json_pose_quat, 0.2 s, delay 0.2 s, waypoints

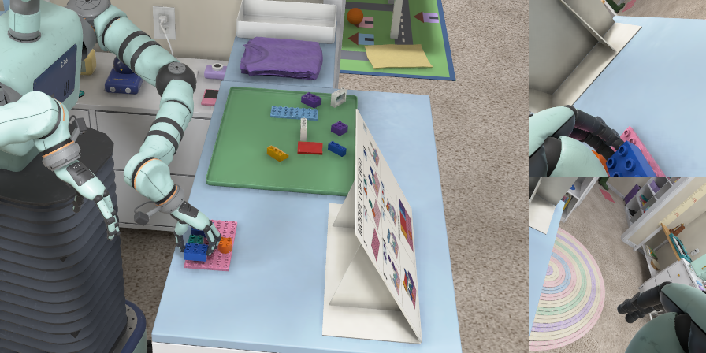R 413 -391 271, 0 0 -100, 93 -38 0, 81, tips 13 -10 103, 18 89 104, 3 90 105. L 507 -161 43, 0 0 -100, -97 -23 0, 42, tips 12 -12 104, 18 -66 105, 3 -67 105. Base. Camera 1026 -1397 1204, -23 77 -59, 95 31 3
{"right": {"position": [0.413, -0.391, 0.271], "rotation": [0.001, -0.830, -0.558, 0.000], "gripper": 0.081, "thumb": [0.013, -0.010, 0.103], "index": [0.018, 0.089, 0.104], "middle": [0.003, 0.090, 0.105]}, "left": {"position": [0.507, -0.161, 0.043], "rotation": [0.002, -0.784, 0.621, 0.001], "gripper": 0.042, "thumb": [0.012, -0.012, 0.104], "index": [0.018, -0.066, 0.105], "middle": [0.003, -0.067, 0.105]}, "base": [0.000, 0.000, 0.000]}

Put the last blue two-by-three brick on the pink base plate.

{"left": {"position": [0.507, -0.161, 0.030], "rotation": [0.001, -0.785, 0.620, 0.001], "gripper": 0.028, "thumb": [0.015, -0.037, 0.098], "index": [0.017, -0.048, 0.101], "middle": [0.003, -0.057, 0.103]}}
